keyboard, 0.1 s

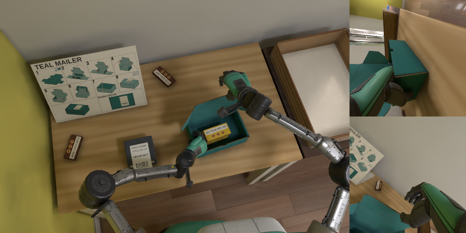R 180 985 496, -8 97 24, -31 -25 92, 34, tips 15 22 124, 21 71 126, 4 71 125, -12 72 121, -27 74 109. L 79 1283 399, -23 72 66, -95 0 -33, 4, tips 15 -36 124, 20 -55 125, 5 -55 125, -13 -55 122, -28 -55 109. Base. Camera 2121, 0 93 37, 100 0 0

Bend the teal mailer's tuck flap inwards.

R> a1 w1 x1 L> x4
